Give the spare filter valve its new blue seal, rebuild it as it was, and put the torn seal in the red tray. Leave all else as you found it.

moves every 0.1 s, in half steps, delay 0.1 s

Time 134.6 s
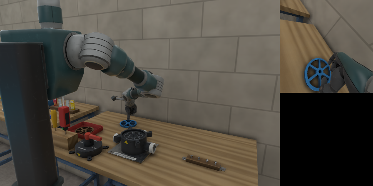C514 R481622569500600500503500600030t516516607i516577607m506544574r490541566l478539560e514547473

R492540502499500502500
R495532501
R497528498
R497526498
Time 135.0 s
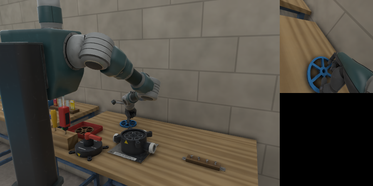C514 R481630569500600500503500600030t516516607i516577607m506544574r490541566l478539560e509550474

R498514499
hold
hold
Rt501505499i501495500
hold
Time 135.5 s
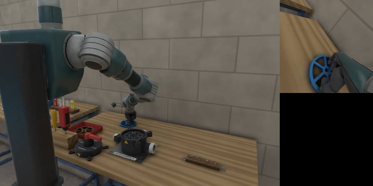C514 R480634569499600500503500600030t516516607i516577607m506544574r490541566l478539560e507552474

Rt500505500i500495500
Rt500503500i500495500
Ri500495500
Rt501502500i501495500
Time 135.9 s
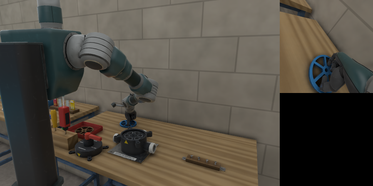C514 R481634569500600500503500600021t516521606i517571608m506544574r490541566l478539560e507552474

Rt501502500i501495500
Rt500504500i500498500
Rt500500499
Rt500502499i500497499m500500499r500500499l501500499
Rt500505498i501494497m500500497r500500497l501500497
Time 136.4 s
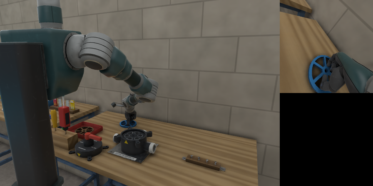C514 R481634569500600500503500600017t517523606i517567608m506544574r490541566l478539560e507552474

hold
R497490498t500506498i501493497m500500497r500500497l501501497
R497476498m500500497r500500497l501501497
R498454499m500500497
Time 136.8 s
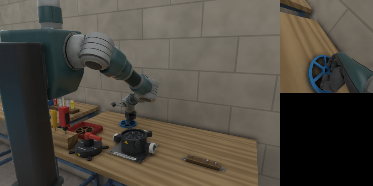C514 R480633569500600500503500600016t517525606i517567608m506544570r490541562l479539556e508552474

R501434498t500503498i501494498m500500497r500500497l500500498e531468499
R499424497t500501499i501496499m500500497l500500498e532464500
R497426498r500501498l500501499e527466502
R497436498l500501500e521472500
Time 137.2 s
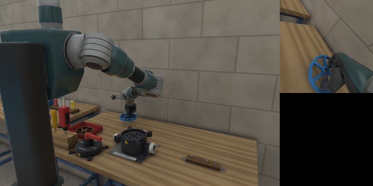C514 R481619569500600500503500600016t517525607i517567608m506544566r490541559l479540553e514546473

R498444499r499501500e516478500
R498460499e511484502
Rm500500501r500500501e503492502
R497496498
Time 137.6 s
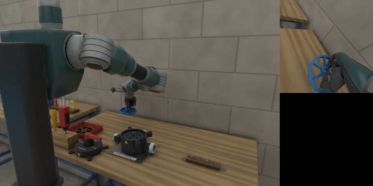C514 R481609569499600500503500600016t517525607i518567608m506544566r490541559l479541553e518541473

hold
hold
B496502496
B486507485
B472515469
